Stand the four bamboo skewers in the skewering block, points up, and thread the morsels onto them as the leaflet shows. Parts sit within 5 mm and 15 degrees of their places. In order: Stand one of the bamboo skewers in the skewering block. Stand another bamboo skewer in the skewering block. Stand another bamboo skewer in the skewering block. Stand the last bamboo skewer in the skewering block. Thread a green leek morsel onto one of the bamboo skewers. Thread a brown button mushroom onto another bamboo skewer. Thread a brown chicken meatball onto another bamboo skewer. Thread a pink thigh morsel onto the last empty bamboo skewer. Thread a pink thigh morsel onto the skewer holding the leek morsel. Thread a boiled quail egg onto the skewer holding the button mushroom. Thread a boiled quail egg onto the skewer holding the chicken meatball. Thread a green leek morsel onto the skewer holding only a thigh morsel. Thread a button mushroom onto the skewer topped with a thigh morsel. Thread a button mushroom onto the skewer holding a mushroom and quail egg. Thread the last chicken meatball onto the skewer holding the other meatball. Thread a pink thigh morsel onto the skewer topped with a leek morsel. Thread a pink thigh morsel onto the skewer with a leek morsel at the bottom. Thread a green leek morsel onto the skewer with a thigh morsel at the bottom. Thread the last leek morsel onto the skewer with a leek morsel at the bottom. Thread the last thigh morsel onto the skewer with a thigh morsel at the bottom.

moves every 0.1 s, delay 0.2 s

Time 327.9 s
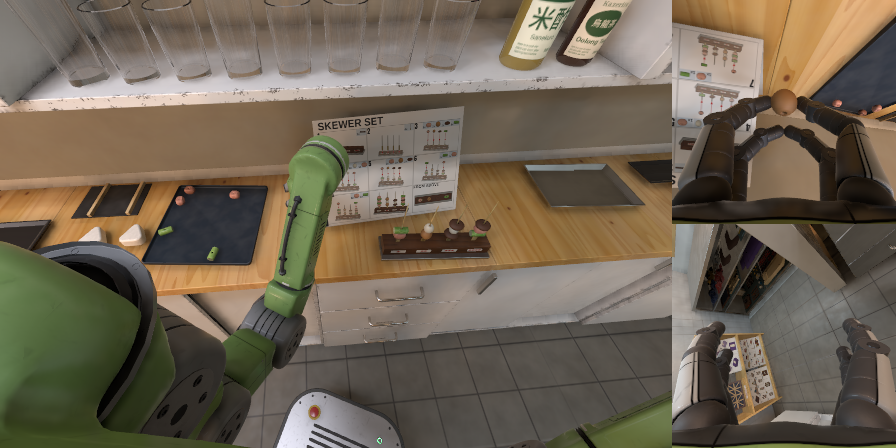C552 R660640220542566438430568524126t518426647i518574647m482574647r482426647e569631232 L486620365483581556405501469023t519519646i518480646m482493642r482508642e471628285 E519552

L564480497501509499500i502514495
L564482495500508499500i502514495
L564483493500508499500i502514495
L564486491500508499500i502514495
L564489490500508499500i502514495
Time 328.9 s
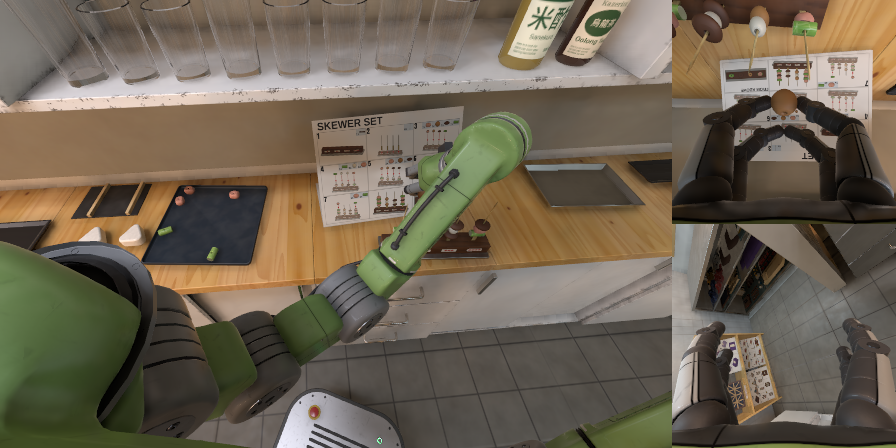C552 R660640220542566438430567524126t518426647i518574647m482574647r482426647e569631231 L551607359497582558400500495023t519519646i518480646m482493642r482508642e506609291 E519552

L511501497i503514495
Li503514495
L500500499500501499500i503514495
Li503514496
Li503514496
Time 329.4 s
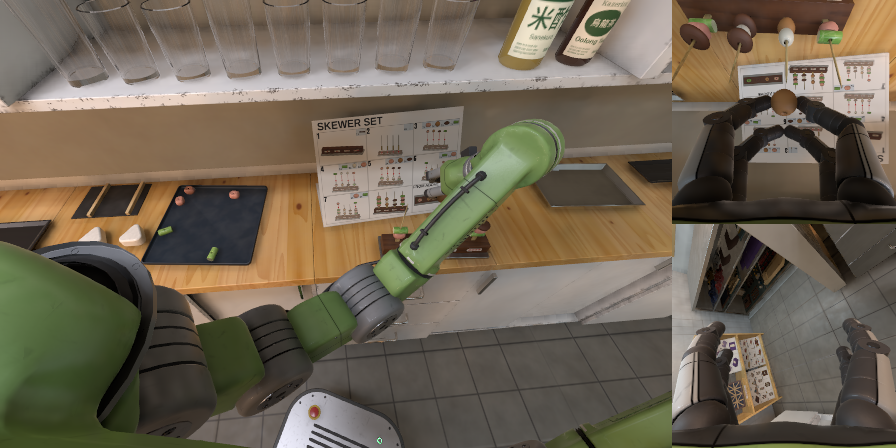C552 R660640220542566438430567524126t518426647i518574647m482574647r482426647e569631231 L560607357499582558400500497023t519519646i518480646m482493642r482508642e511607290 E519552

Li503514496
Li503514495
L498499500i503514495
L497499500t499491497i503514495
Li503514495
Li503514495
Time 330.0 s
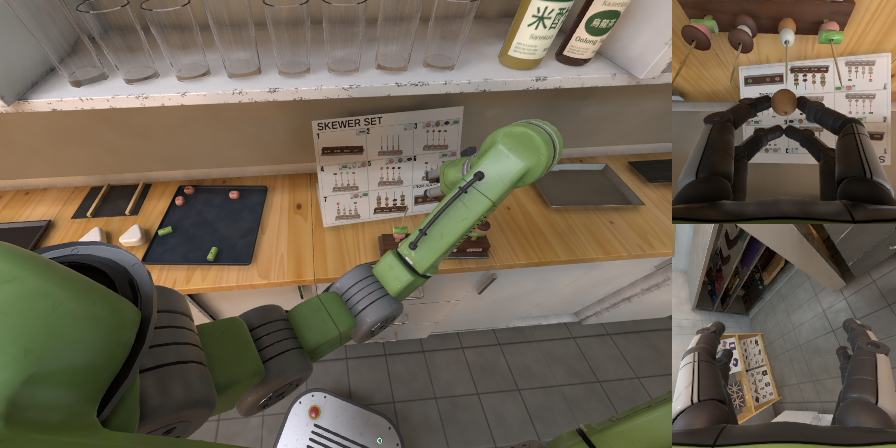C552 R660640220542566438430567524126t518426647i518574647m482574647r482426647e569631232 L560608357499582557400501498023t519519646i518480646m482493642r482508642e511607290 E519552

Lt500491497i503513495
Li503513495
Li503513495
Li503513496
Li503513496
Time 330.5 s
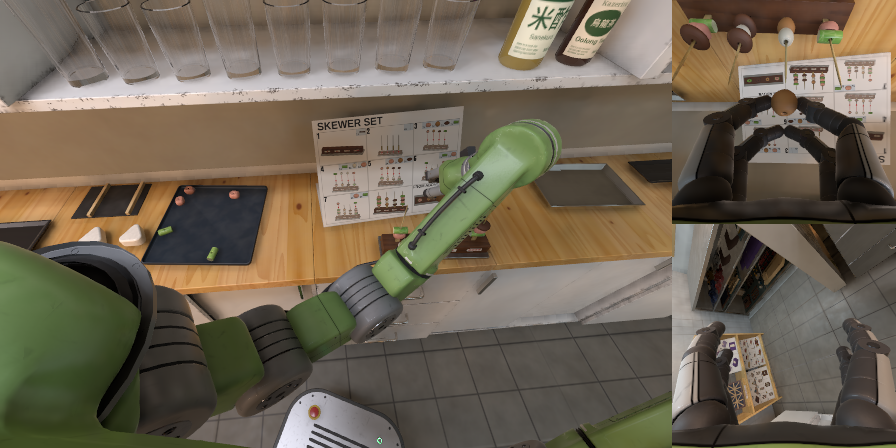C552 R660640220542566438430567524126t518426647i518574647m482574647r482426647e569631232 L560608357499582557400501498023t518519646i518480646m482493642r482508642e511607290 E519552

Li503513496
Li503513495
Li503513495
Li503513496
Li503513496
Li503513496
Li503513496
Li503513496
Li503513496
Li503513495
Li503514495
L498500499i503514496
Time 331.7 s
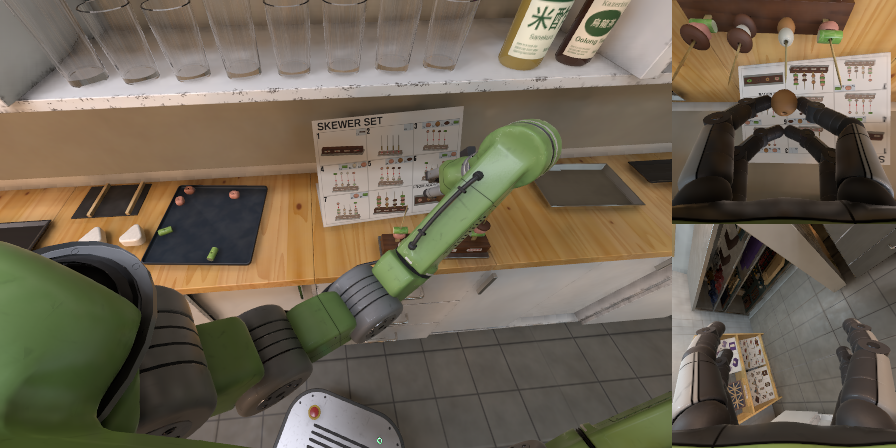C552 R660640220542566438430567524126t518426647i518574647m482574647r482426647e569631231 L560608357499582557400501498023t518519646i518480646m482493642r482508642e511607290 E519552

L498502498i503513496
L498505498i503513496
L498506498i503513495
L498505498i503513495
L498505499i503513495
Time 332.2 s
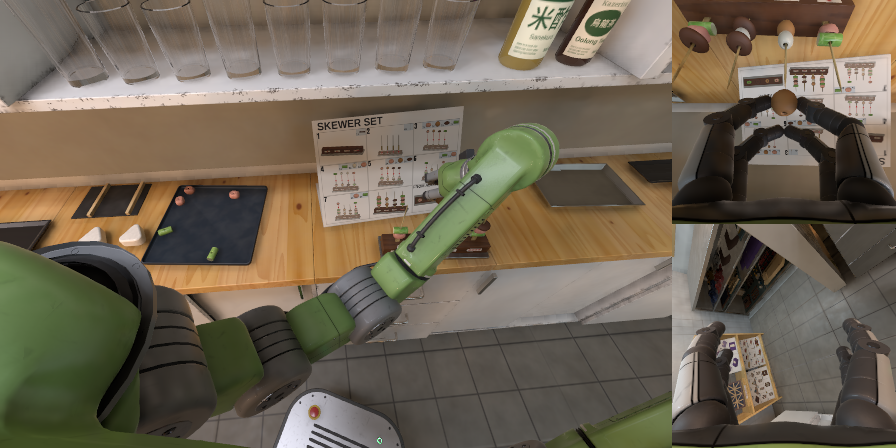C552 R660640220542566438430567524126t518426647i518574647m482574647r482426647e569631232 L559609357499582557400501498023t518519646i518480646m482493642r482508642e510608290 E519552

L499505499i503513496
L499505499i503513496
Li503513496
Li503513496
L498499500500500500500i503513496
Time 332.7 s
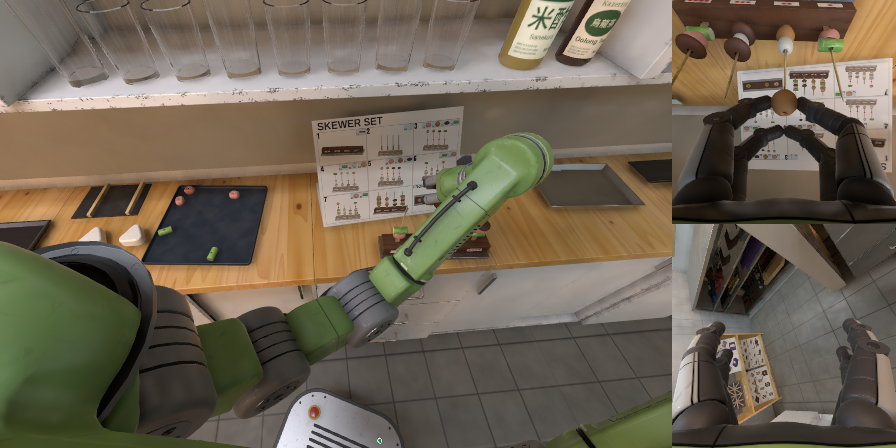C552 R660640220542566438430567524126t518426647i518574647m482574647r482426647e569631231 L559612357499582557400501498023t518519646i518480646m482493642r482508642e510610289 E519552

Li503513496
Li503513496
L499503499i503513496
L499509499i503513496
L499518499i503514495
L499527500i503514495
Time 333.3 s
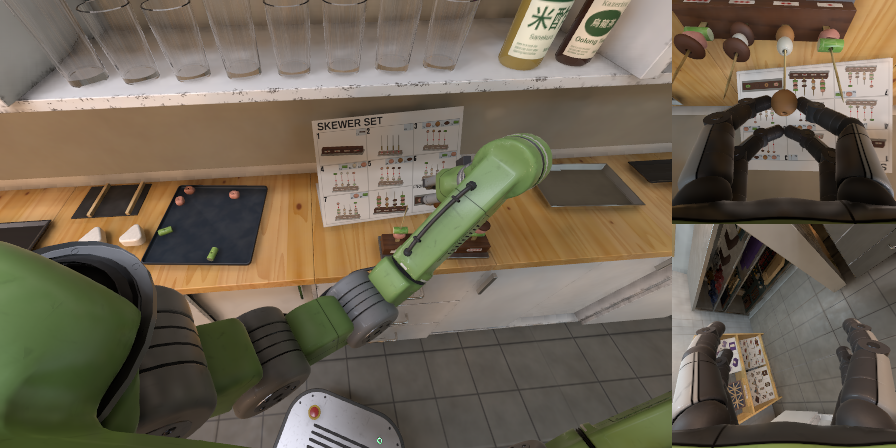C552 R660640220542566438430567524126t518426647i518574647m482574647r482426647e569631231 L559613357499582557400500498023t518519646i518480646m482493642r482508642e509611289 E519552

L499531500i503513496
L499529500i502513496
L499522500t500495499i501507498
L499514499t500501500i500501500
L499507499i500499500m500499500r500501500
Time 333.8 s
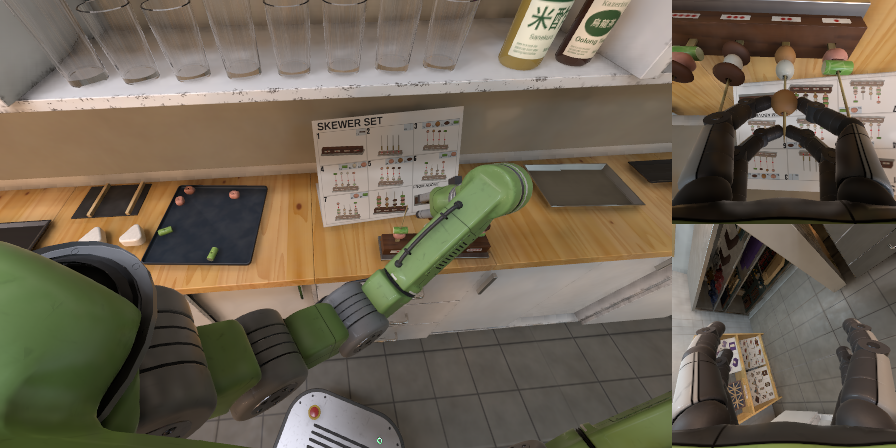C552 R660640220542566438430567524126t518426647i518574647m482574647r482426647e569631231 L560626357499582557400500498023t518519646i518480646m482493642r482508642e506618287 E519552

Lt500501500i500498500m500498500r500502500
Lt500501499i500498499m500497500r500503500
Lt500503499i500497499m500496500r500504500
Lt500507500i500493500m500487502r500513502
Lt500505500i500495500m500485503r500514503
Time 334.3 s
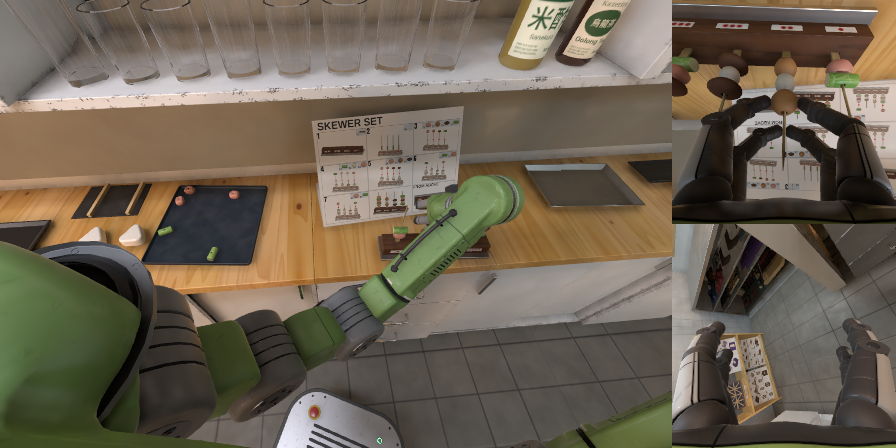C552 R660640220542566438430567524126t518426647i518574647m482574647r482426647e569631232 L560630357499582557400500498028t518522647i518478646m482491642r482510642e505620287 E519552

Lm500487503r500513503
Lt501501500i500500501m500492502r500508502
Lm500495501
Lm500497501r500502501
L499497493
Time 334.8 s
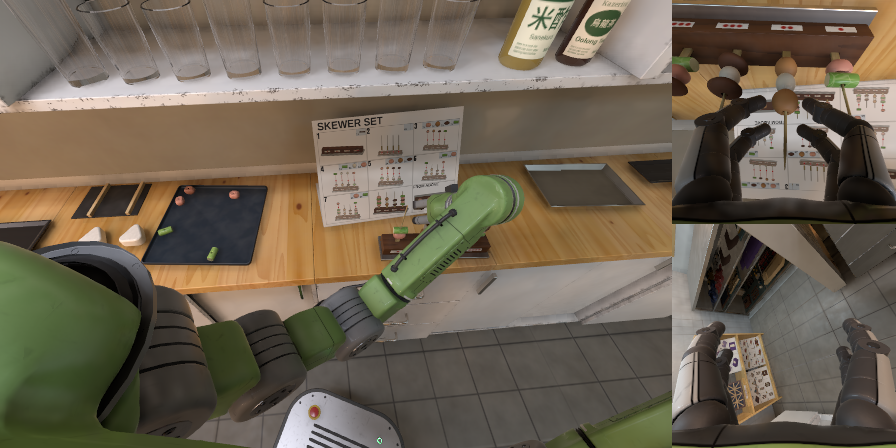C552 R660640220542566438430567524126t518426647i518574647m482574647r482426647e569631232 L560630357499582557400500498039t518527646i518472646m482476646r482525646e505620287 E519552

L499494483
L498491471t500502500i500497499m500497500r500503500
L496489462500501500500
L487491463i500497500
L474497471501502500500
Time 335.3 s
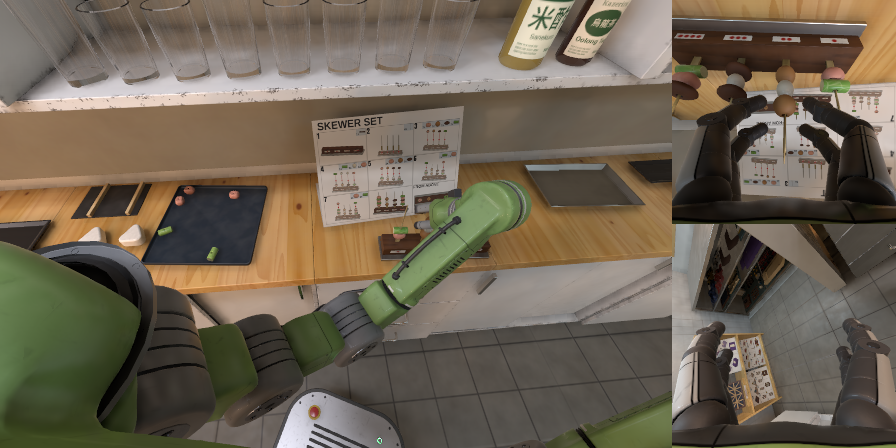C552 R660640220542566438430567524126t518426647i518574647m482574647r482426647e569631231 L560628351500582557400501498039t519528646i518473647m482472646r482527647e505621283 E519552

L460502485501502500500
L448505498
L440506509499500500500
L437506516499499500500
L437506521499498501500
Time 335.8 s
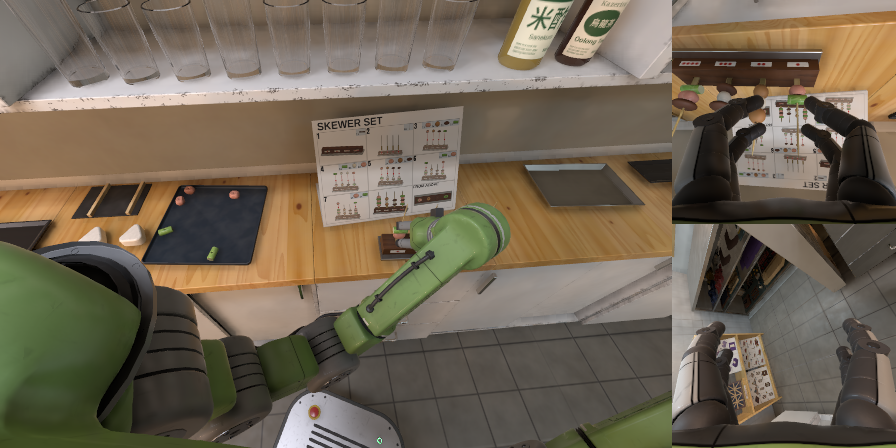C552 R660640220542566438430567524126t518426647i518574647m482574647r482426647e569631232 L545627340502581559400502502044t519529646i518470647m482470646r482530646e493628276 E519552

L438506525499497501500
L439506528499496501500
L440507530499496502500
L442507531500497502500
L442507532500497502500
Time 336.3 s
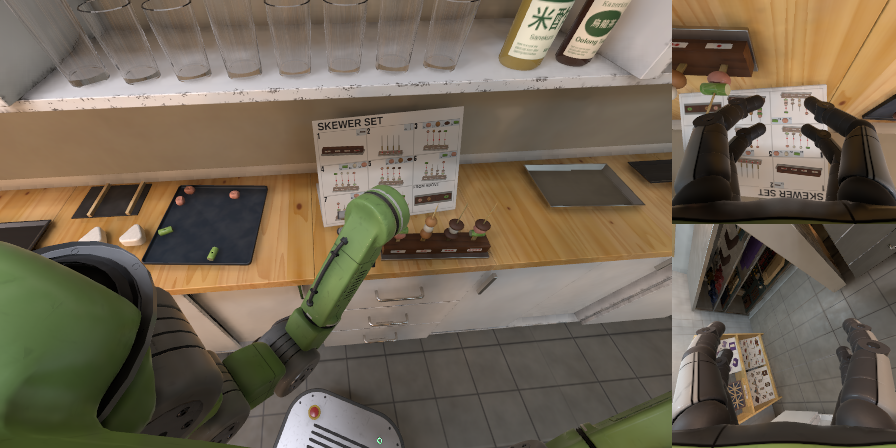C552 R660640220542566438430567524126t518426647i518574647m482574647r482426647e569631232 L513630351501582557400502499044t519529646i518470647m482470646r482530646e476634276 E519552

L442506533500496501500
L443506533500496501500
L443507532500497501500
L443507533500497501500
L443507533500497501500
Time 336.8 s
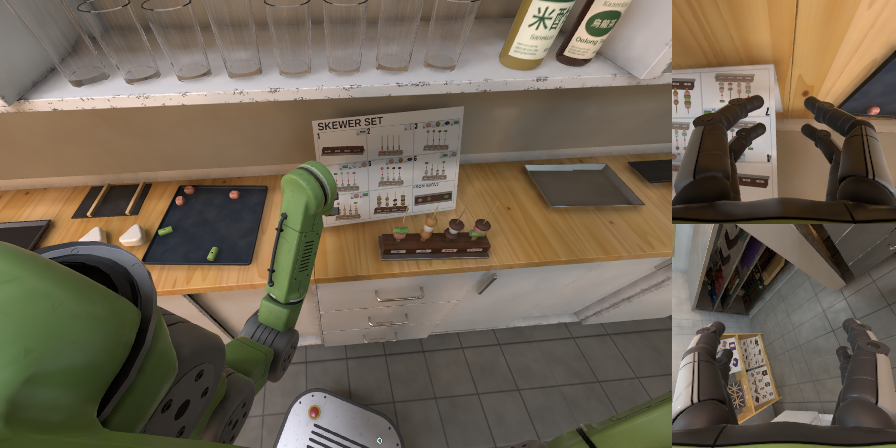C552 R660640220542566438430567524126t518426647i518574647m482574647r482426647e569631232 L484634368496583556400500493044t519529646i518470647m482470646r482530646e467636282 E519552

L443507533500497501500
L444507532501497501500
L443507532501497501500
L444507532
L443507533502498500500
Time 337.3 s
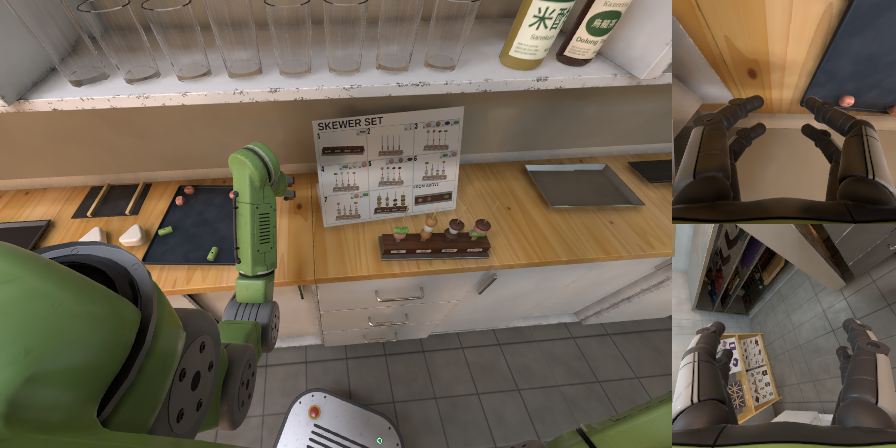C552 R660640220542566438430567524126t518426647i518574647m482574647r482426647e569631231 L454638385493583555401499489044t519529646i518470647m482470646r482530646e458635291 E519552

L446507531502498500500
L451507527502498500500
L459507522502498500500
L469508515
L480508509501499500500
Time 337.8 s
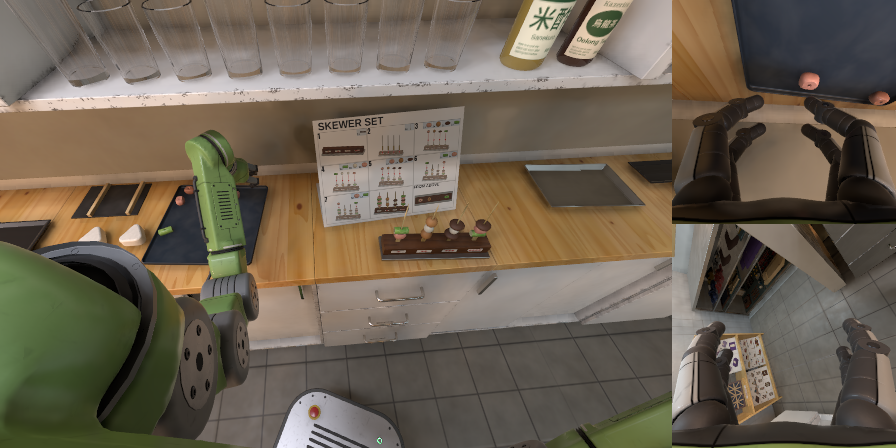C552 R660640220542566438430568524126t518426647i518574647m482574647r482426647e570631231 L426643402491583556401499485044t519530646i518470647m482470646r482530646e447630302 E519552

L491509504
L498507501
hold
hold
hold
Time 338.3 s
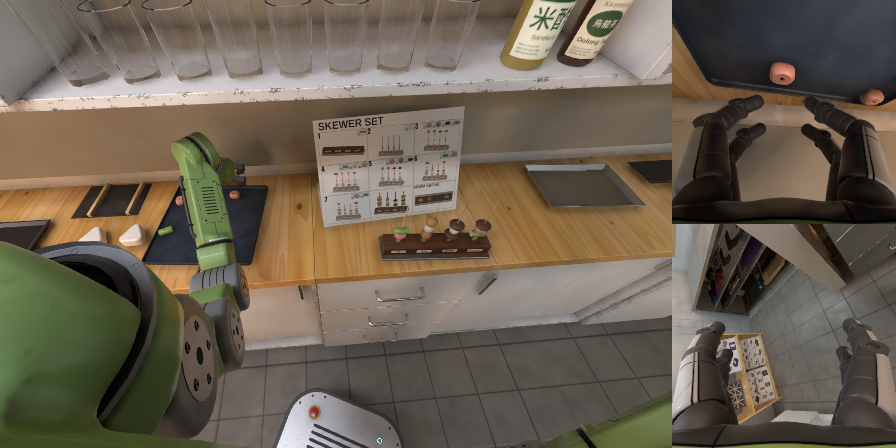C552 R660640220542566438430568524126t518426647i518574647m482574647r482426647e570631231 L417647407491582556401500484044t519530646i518470647m482470646r482530646e443628304 E519552

hold
hold
L501499499
hold
L501499499
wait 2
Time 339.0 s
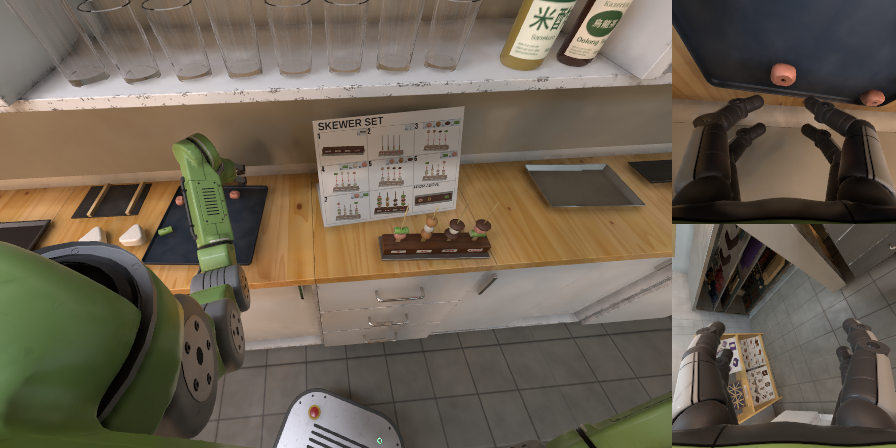C552 R660640220542566438430568524126t518426647i518574647m482574647r482426647e569631231 L417647407491582556401500484044t519530646i518470647m482470646r482530646e443628304 E519552

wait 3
L500508499500499500500
L501517499500498500500
L501521499
L501519499501499500500t500498500i500503500m500502500r500497500
L500514499t500492500i500509500m500508500r500492500
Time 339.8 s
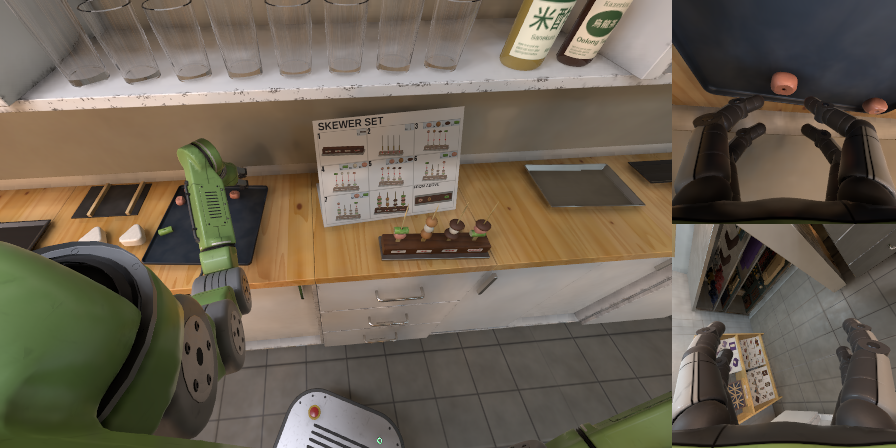C552 R660640220542566438430568524126t518426647i518574647m482574647r482426647e570631231 L417652407490582556402500482044t519530646i518470647m482470646r482530646e444629303 E519552

L500509499t500489500i500512500m500512500r500488500
Lt500489500i500512500m500512500r500488500
Lt500499500i500503499m500502500r500498500
Lt500497498i500507497m500503498r500497498
Lt500493497i500513495m500506497r500493497
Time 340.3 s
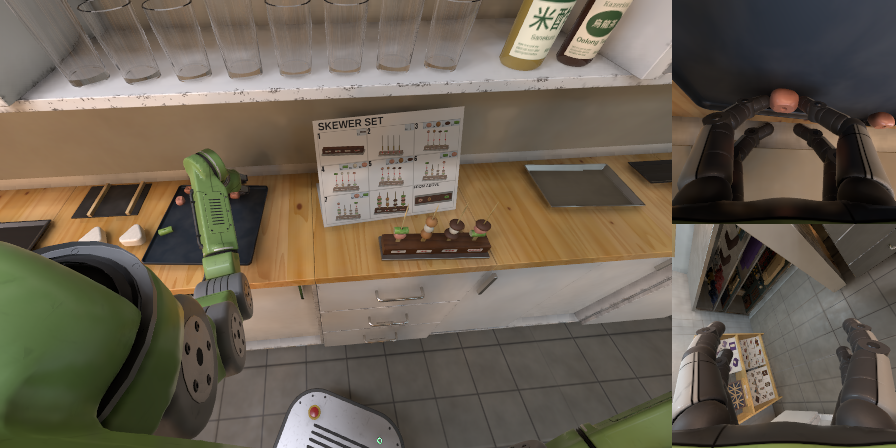C552 R660640220542566438430568524126t518426647i518574647m482574647r482426647e569631231 L418657407489582557402500482028t519521647i518477648m482481647r482518647e444631301 E519552

Lt500491496m500509496r500491496
Lt500489497i500514496m500509497r500491497
hold
hold
L500487499i500515495m500501500r500499500
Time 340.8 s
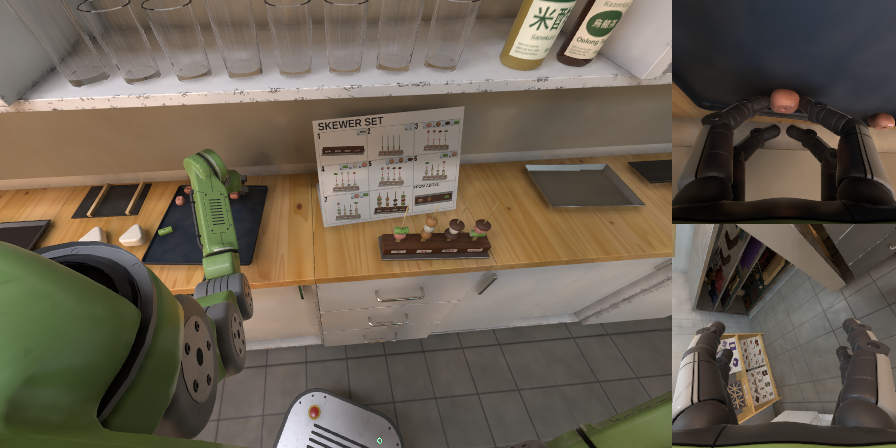C552 R660640220542566438430568524126t518426647i518574647m482574647r482426647e569631231 L418658407489582557402500482027t519521646i518478646m482490643r482510643e444631301 E519552

L503475498
L514472494
L527479488
L542485481501501500500
L552488475
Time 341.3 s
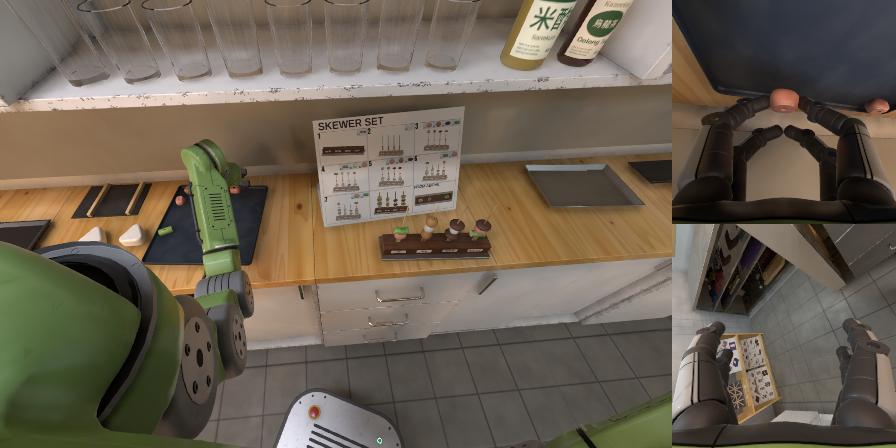C552 R660639220542566438430568524126t518426647i518574647m482574647r482426647e570631231 L422649405489582557402500482027t519521646i518478646m482491642r482508642e445630302 E519552

L559488471501502499500
L561486471501502499500
L560484471501502499500
L560482471501503499500
L559479471
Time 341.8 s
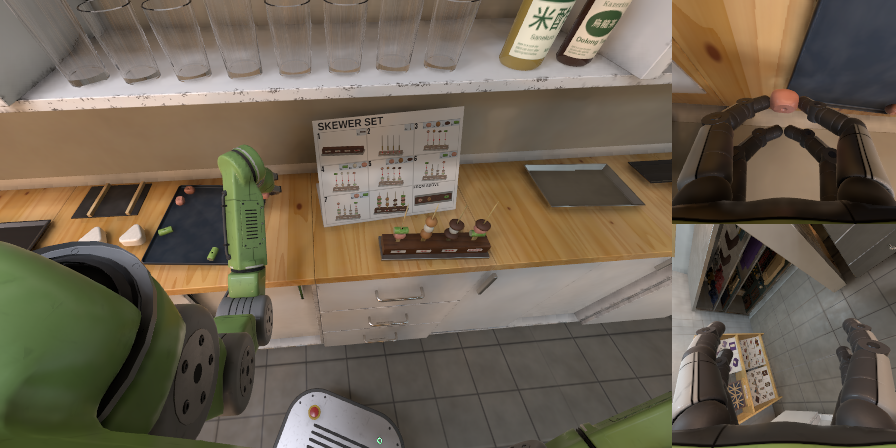C552 R660640220542566438430568524126t518426647i518574647m482574647r482426647e569631231 L450642392491580559401501484027t519521646i518478646m482491642r482508642e455635293 E519552

L560476472501502499500
L560474476501502499500
L561474480500502499500
L562473485500502499500
L562472487
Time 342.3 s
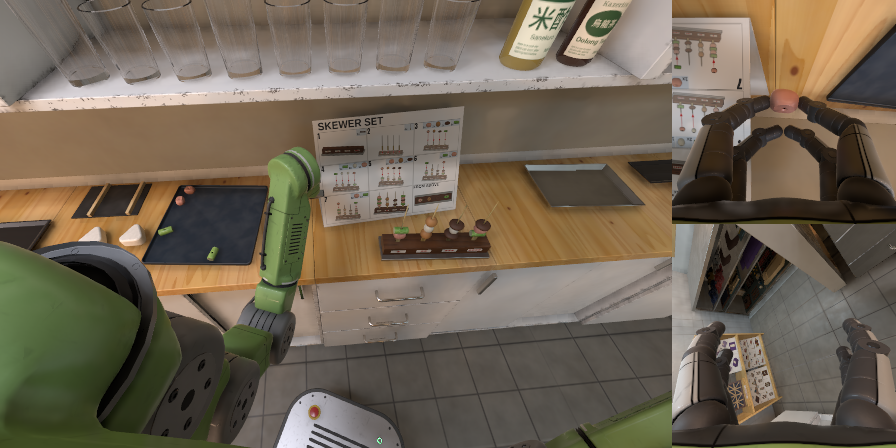C552 R660640220542566438430568524126t518426647i518574647m482574647r482426647e569631232 L481631378494579561401502487027t519521646i518478646m482491642r482508642e466635287 E519552

L562471488500501499500
L561469487
L560468484
L558469481500500500500
L554475477499499500500
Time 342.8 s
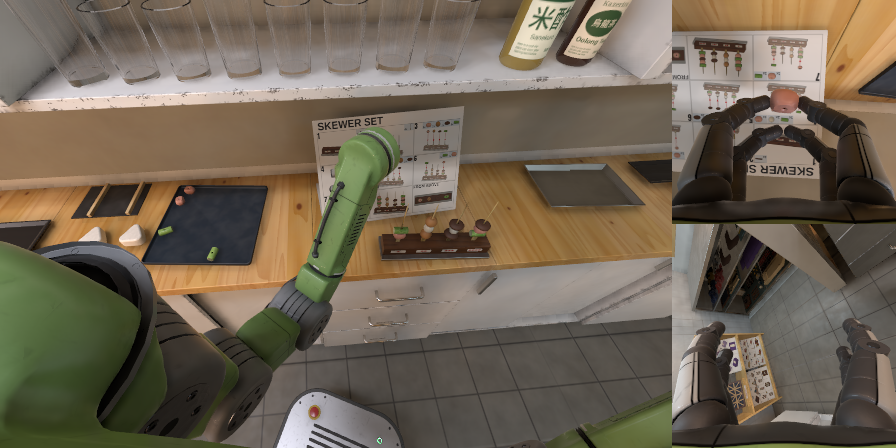C552 R660640220542566438430568524126t518426647i518574647m482574647r482426647e569631231 L513616371495579561401503489027t519521646i518478646m482491642r482508642e483625292 E519552

L548482475498498500500
L537491476497497501500
L526497479497498501500
L516501485498499500500
L509501491498499500500
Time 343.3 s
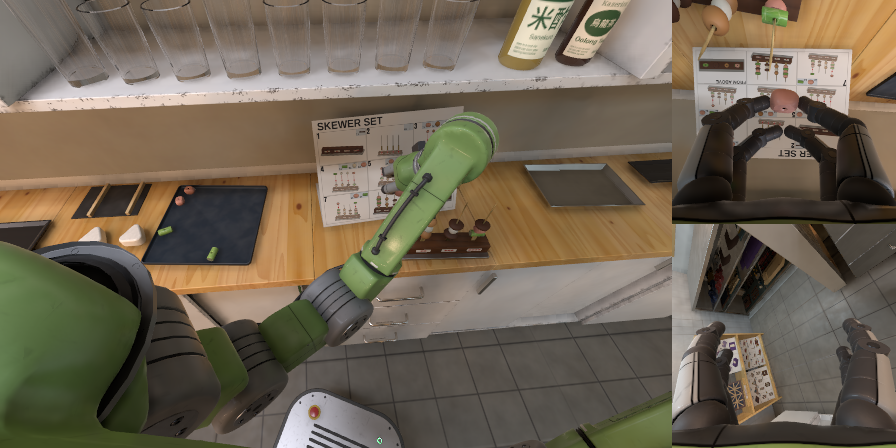C552 R660640220542566438430567524126t518426647i518574647m482574647r482426647e569631232 L538607360491581558401500485027t519521646i518478646m482491642r482508642e499611291 E519552

Le494487493
L500500498
L498500499500501499500
hold
hold
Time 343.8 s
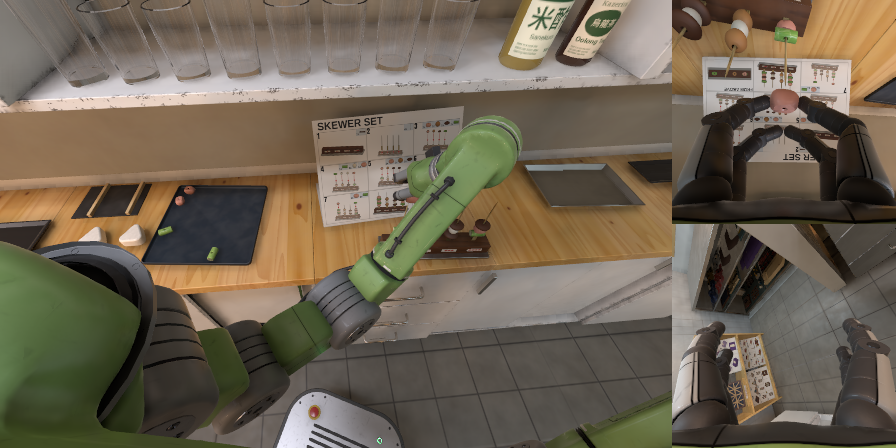C552 R660640220542566438430568524126t518426647i518574647m482574647r482426647e569631231 L542607356490582557401500484027t519521646i518478646m482491642r482508642e502608289 E519552

hold
L499499499
hold
L498499499
hold
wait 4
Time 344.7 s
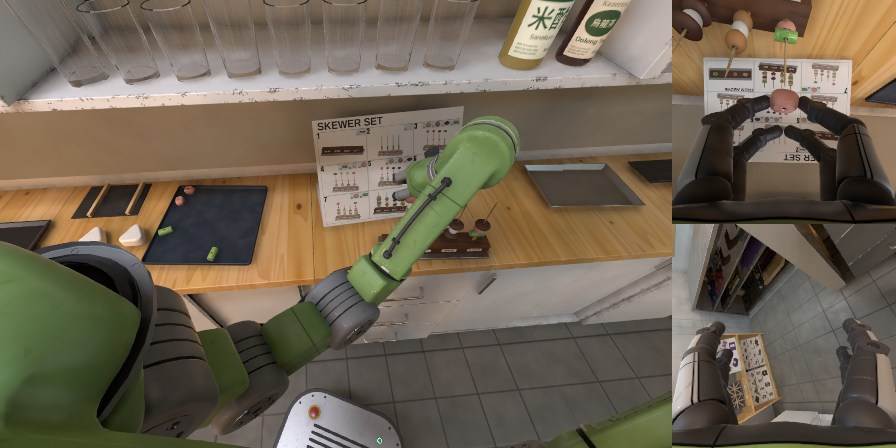C552 R660640220542566438430567524126t518426647i518574647m482574647r482426647e569631232 L542607356491582557401500484027t519521646i518478646m482491642r482508642e502609289 E519552

Li500514496
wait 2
L498502502
L497506504
L498508503
Re501501500 L498508502e497503499
L498506500e497501498
L498506499e498502498
L499505499e499503498
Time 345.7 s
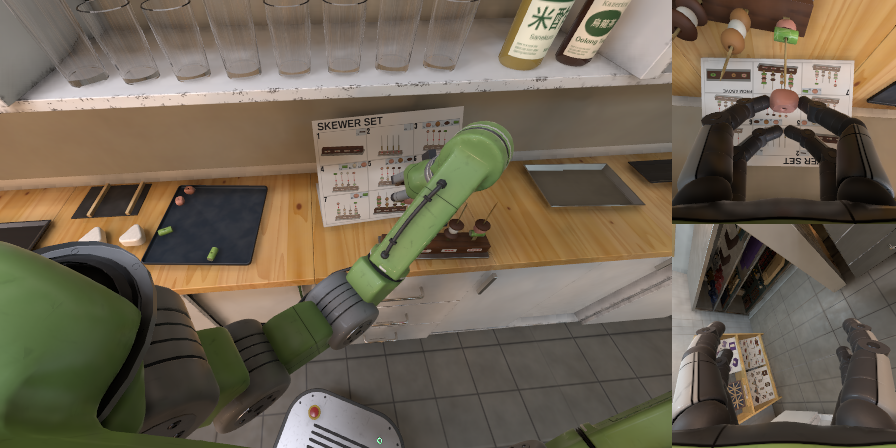C552 R660640220542566438430567524126t518426647i518574647m482574647r482426647e569632231 L542610358491582557401500484027t519521646i518478647m482491642r482508642e501611289 E519552

L499504499e499502498
L499502499e500501499
Le501500499
hold
hold
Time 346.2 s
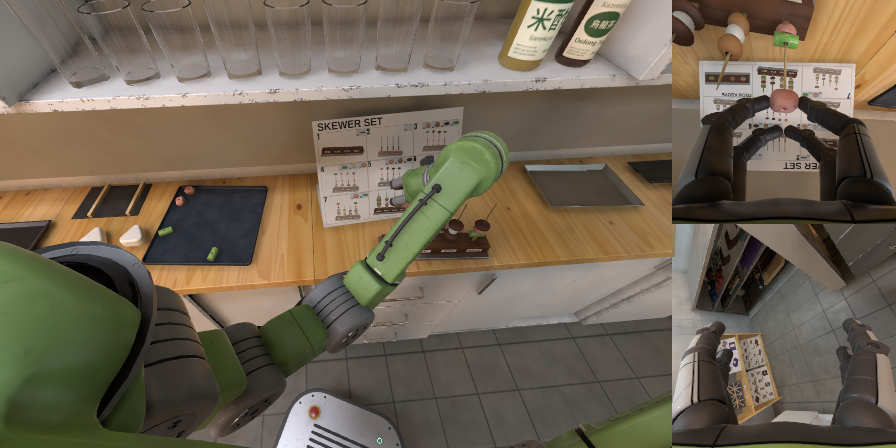C552 R660640220542566438430567524126t518426647i518574647m482574647r482426647e569632232 L542613358491582557401500484027t519521646i518478647m482491642r482508642e500612288 E519552

L498507499
L498517498
L499528498
L499534497
L499535497
L499531497t500492497i500511497
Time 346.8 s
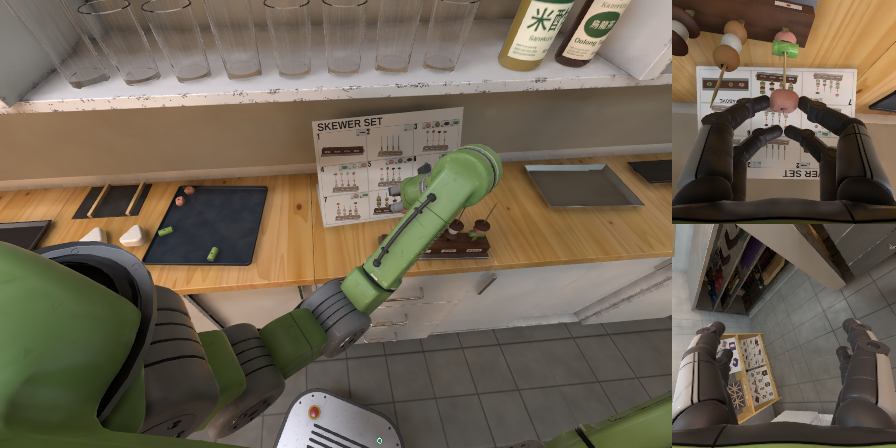C552 R660640220542566438430567524126t518426647i518574647m482574647r482426647e569632232 L542620358491582557401500484027t519521646i518478647m482491642r482508642e499617287 E519552

L498522498t500497499i500504499
L498514499t500501500i500499500m500499500r500501500
Lt500501500i500499500m500498500r500502500
Lt500502500i500498500m500497500r500503500
L499499499t500502500i500498500m500497500r500503500
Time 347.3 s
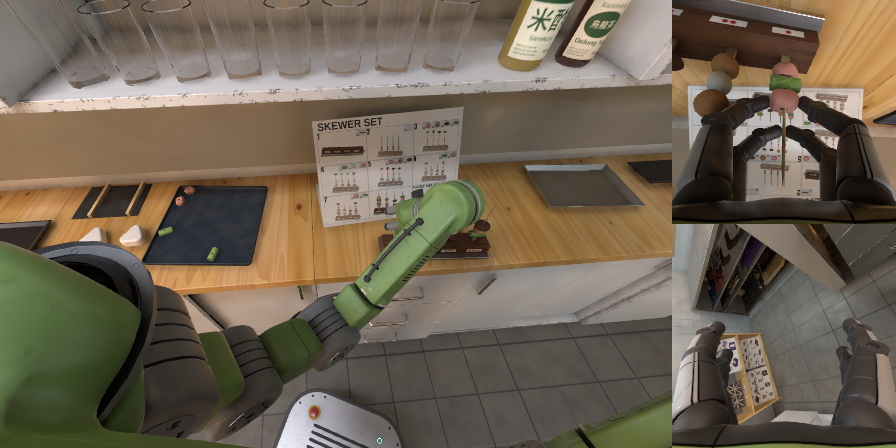C552 R660640220542566438430567524126t518426647i518574647m482574647r482426647e569632232 L542634357491582557401500484029t519522646i518477647m482491642r482508642e495625284 E519552

Lt500506500i500495500m500491502r500509502
Li500495500m500487503r500514503
Lt500503500i500497500m500487503r500514503
Lt500501500m500490502r500510502
Lr500506502
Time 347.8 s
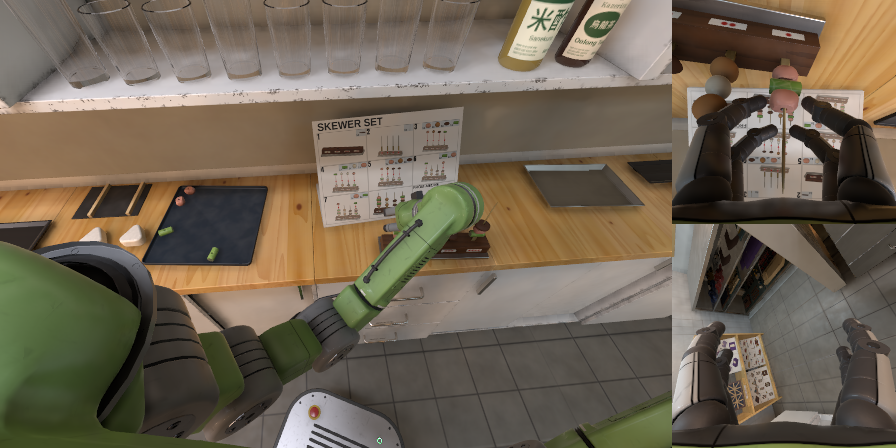C552 R660640220542566438430567524126t518426647i518574647m482574647r482426647e569632232 L542635357491582557401500484040t519528647i518472647m482483644r482517644e495626284 E519552

Lm500496501
L499498497
L501495488r500501500
L503492478t500499500i500502500m500501500r500498500
L503490468t500495499i500507498m500506499r500493498
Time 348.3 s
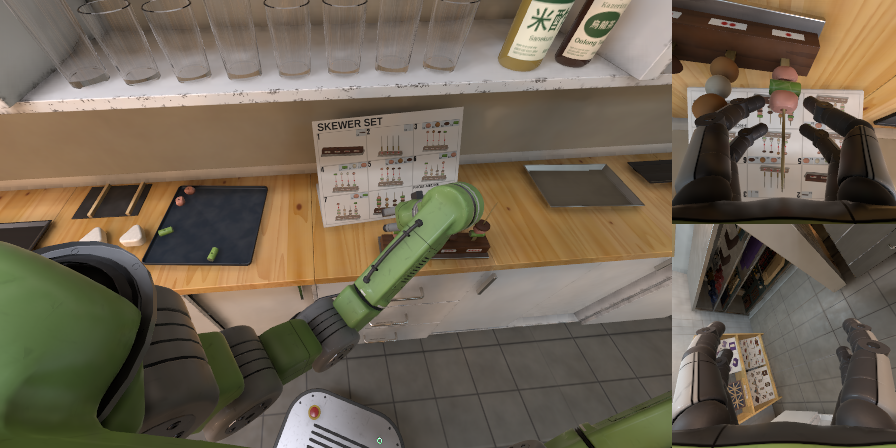C552 R660640220542566438430567524126t518426647i518574647m482574647r482426647e569632232 L542635356491582557401500484041t519529647i518471647m482472646r482528647e495626284 E519552

L499490465t500499500i500501500m500500501r500499500
L489493471i500500499m500500501
L477496482500501500500i500498501
L466500496500502500500m500499500
L457502509r500501500
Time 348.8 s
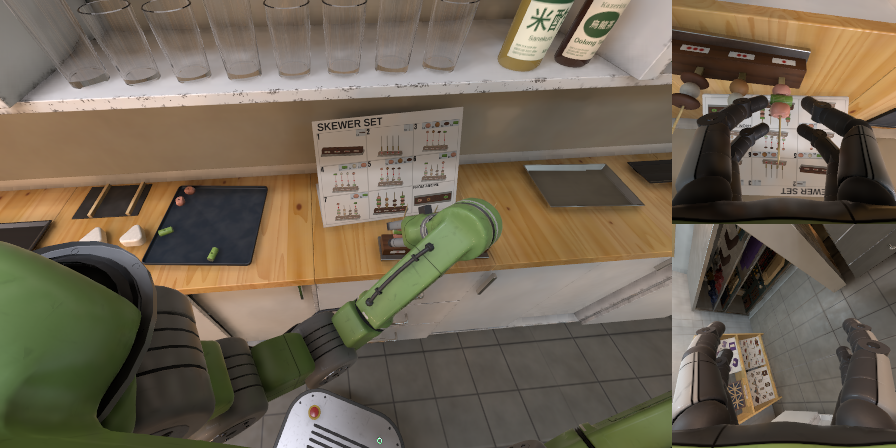C552 R660640220542566438430567524126t518426647i518574647m482574647r482426647e569632232 L541630342492582557401501485037t519527646i518474646m482474647r482525646e492626277 E519552

L450503520499501501500
L445504527
L444504531
L445504533
L446504533500500501500
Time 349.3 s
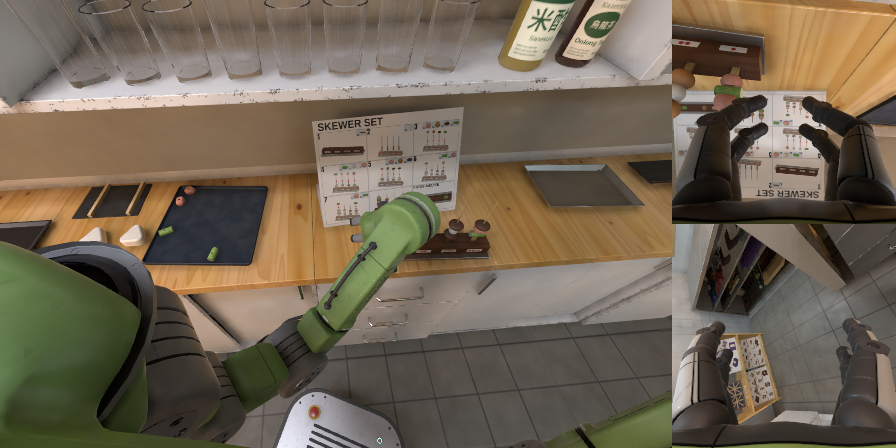C552 R660640220542566438430567524126t518426647i518574647m482574647r482426647e569632232 L519631348493582557401501488038t519527647i518473647m482473647r482527647e479631275 E519552

L446505534500501500500
L446505535
L448505535
L455507534501500501500
L463507531
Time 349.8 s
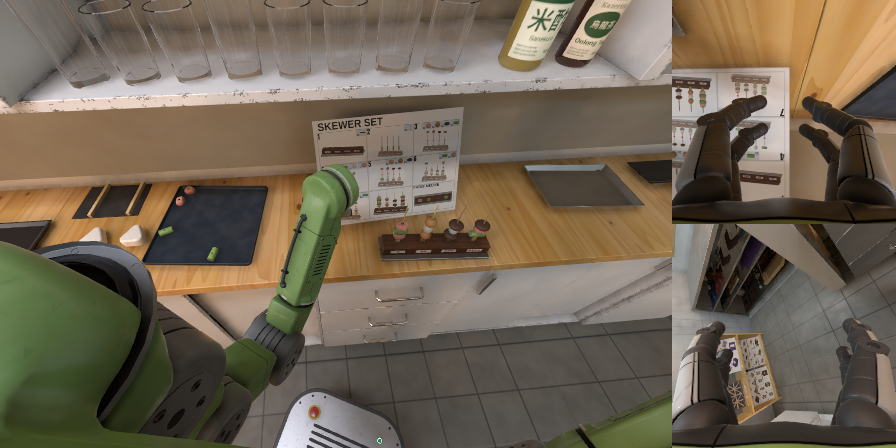C552 R660640220542566438430567524126t518426647i518574647m482574647r482426647e569632232 L491634366494582556401501489038t519527647i518473647m482473647r482527647e469635281 E519552

L473506526
L482505520501500500500
L489504514
L494502508
hold
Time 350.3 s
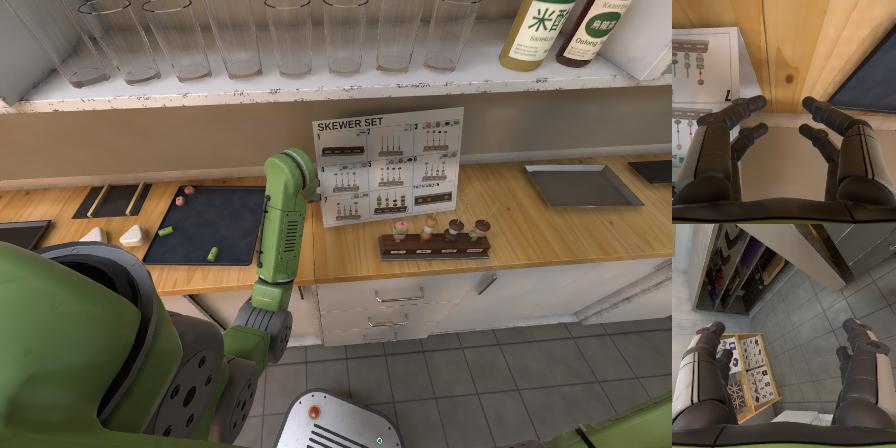C552 R660640220542566438430568524126t518426647i518574647m482574647r482426647e569632231 L474637381494582557401500489038t519527647i518473647m482473647r482527647e464635288 E519552

L499500500
hold
hold
B500501500
B497509500
B492522500
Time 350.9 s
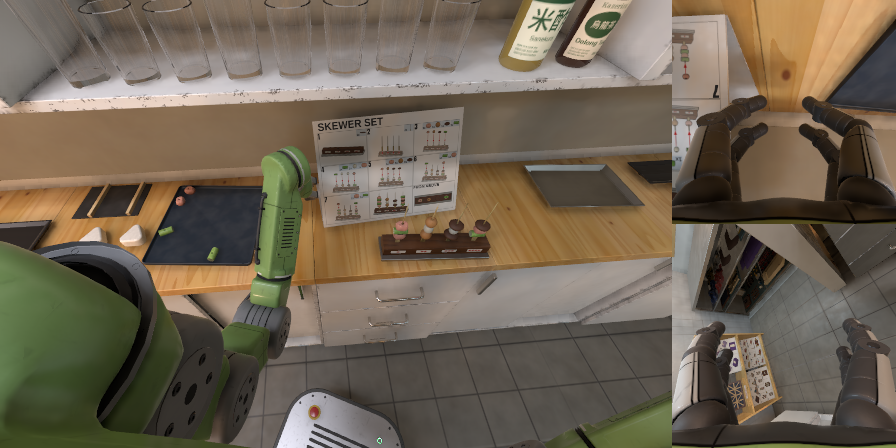C552 R660640220542566438430568524126t518426647i518574647m482574647r482426647e569632232 L473638384494582557401500489038t519527647i518473647m482473647r482527647e464635289 E519552

B487536500
B483547500
B480554500
B479556500
B481554500
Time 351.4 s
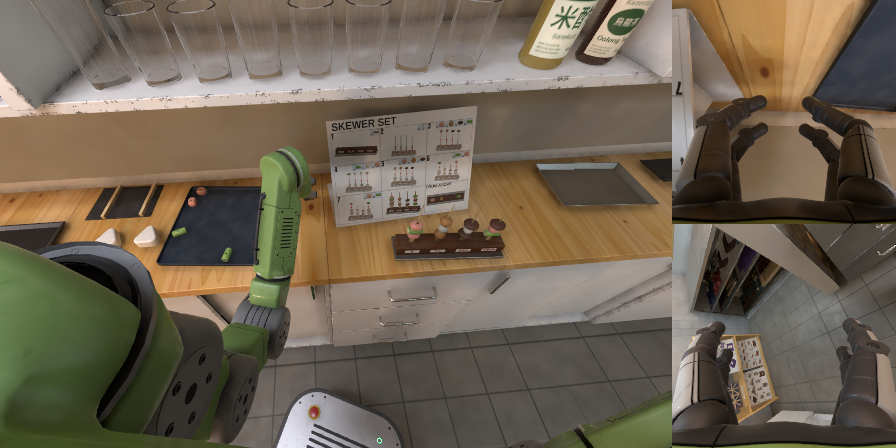C552 R658641220542566438430567524126t518426647i518574647m482574647r482426647e566632231 L471638384494582557401500489038t519527647i518473647m482473647r482527647e461635289 E519552

B483548500
B487537500
B491523500
B496510500
hold
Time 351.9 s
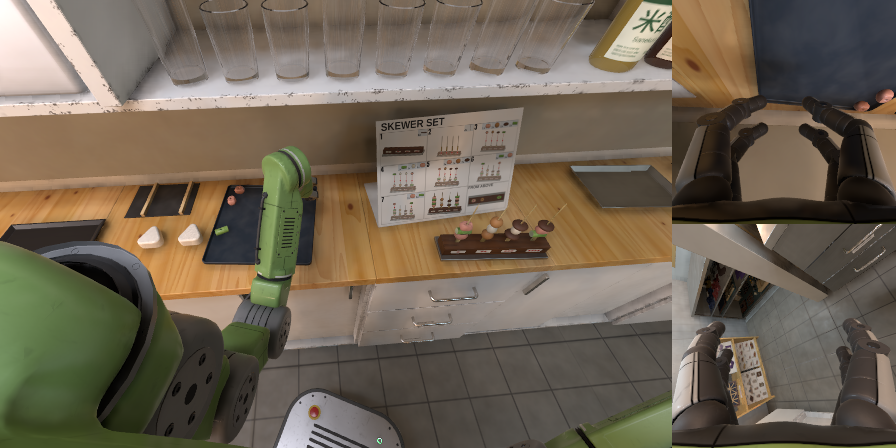C552 R661639220543566438431568524126t518426647i518574647m482574647r482426647e571632231 L474639384494582557401501489038t519527647i518473647m482473647r482527647e466635289 E519552

hold
hold
hold
hold
L489500504
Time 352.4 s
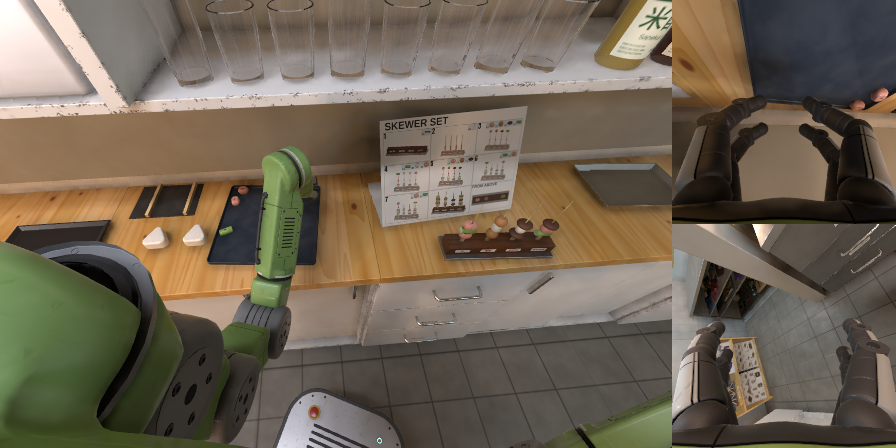C552 R660641220542566438430567524126t518426647i518574647m482574647r482426647e568632232 L472638384494582557401500489038t519527647i518473647m482473647r482527647e463635289 E519552

L482501510
L473502516500501500500
L467503519
L460503522500501500500
L456503524500501500500
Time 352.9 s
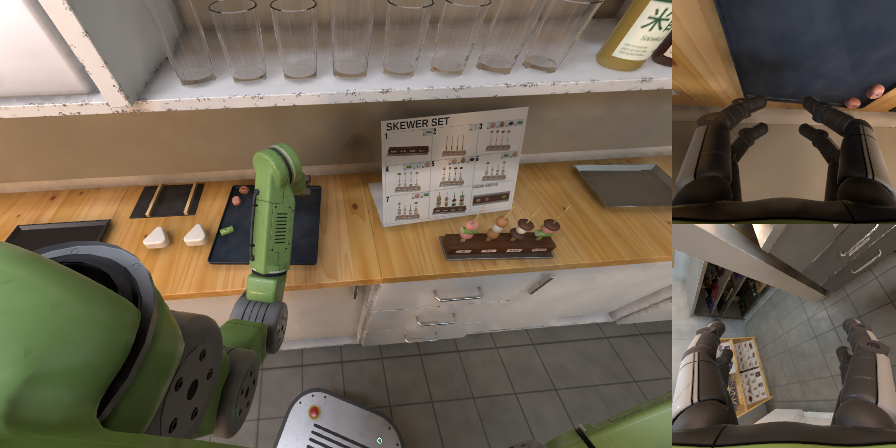C552 R660640220542566438430568524126t518426647i518574647m482574647r482426647e569632232 L466639388494582557400500490038t519527647i518473647m482473647r482527647e462634291 E519552

L454503525500501500500
L454504524
L456504524501501500500
L456504523
L460504521501501500500
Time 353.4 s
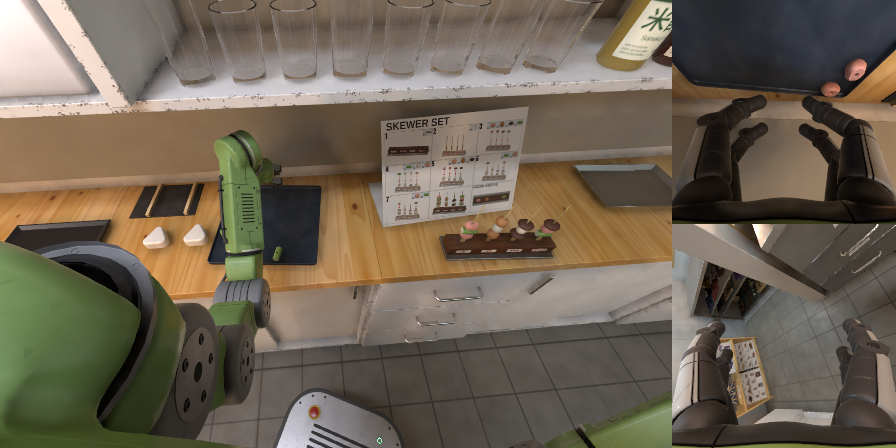C552 R660640220542566438430568524126t518426647i518574647m482574647r482426647e570632231 L445641401496583556400500492038t519527647i518473647m482473647r482527647e453630300 E519552

L465504518
L475508512
L485511507
L494510502
L499507499
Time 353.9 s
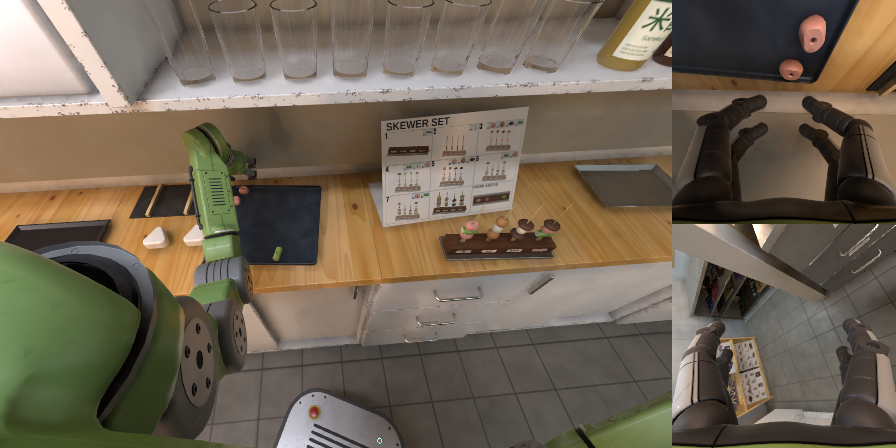C552 R660640220542566438430568524126t518426647i518574647m482574647r482426647e570632231 L426644411497582557400501494038t519527647i518473647m482473647r482527647e445625308 E519552

hold
L501501499
hold
L500500499500501500500
hold
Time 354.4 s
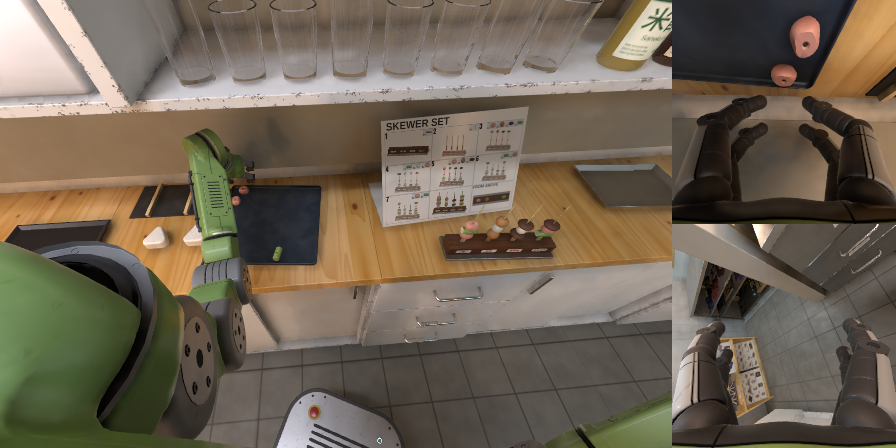C552 R660640220542566438430568524126t518426647i518574647m482574647r482426647e569632231 L424648412496582557400500493038t519527647i518473647m482473647r482527647e444626307 E519552

hold
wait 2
L501499499
L502499499
hold
hold
